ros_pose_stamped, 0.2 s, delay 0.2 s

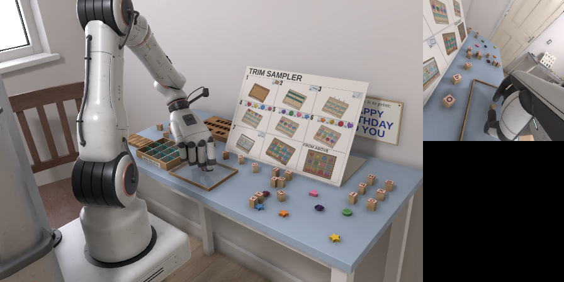R 432 94 19, -2 -3 -100, -34 -94 3, 13, tips 24 42 154, 25 89 157, 9 63 93, -14 60 82, -31 58 74. Base. Camera -289 -693 623, 63 64 -43, 68 -73 -8
pose: {position: {x: 0.4324, y: 0.0939, z: 0.0188}, orientation: {x: 0.985, y: -0.172, z: -0.009, w: 0.016}}
gripper: {position: 0.0127}
thumb: {thumb_x: 0.0241, thumb_y: 0.0418, thumb_z: 0.1541}
index: {index_x: 0.0252, index_y: 0.0888, index_z: 0.1567}
middle: {middle_x: 0.0092, middle_y: 0.0630, middle_z: 0.0929}
ring: {ring_x: -0.0144, ring_y: 0.0598, ring_z: 0.0821}
little: {little_x: -0.0310, little_y: 0.0579, little_z: 0.0742}
base: {forward: 0.0000, left: 0.0000, turn_left: 0.000}

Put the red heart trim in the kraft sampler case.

pose: {position: {x: 0.4321, y: 0.0839, z: 0.0443}, orientation: {x: 0.987, y: -0.163, z: -0.008, w: 0.014}}
gripper: {position: 0.0153}
thumb: {thumb_x: 0.0241, thumb_y: 0.0402, thumb_z: 0.1546}
index: {index_x: 0.0247, index_y: 0.0924, index_z: 0.1563}
middle: {middle_x: 0.0092, middle_y: 0.0619, middle_z: 0.1048}
ring: {ring_x: -0.0144, ring_y: 0.0573, ring_z: 0.0912}
little: {little_x: -0.0302, little_y: 0.0562, little_z: 0.0806}
base: {forward: 0.0002, left: 0.0001, turn_left: 0.000}
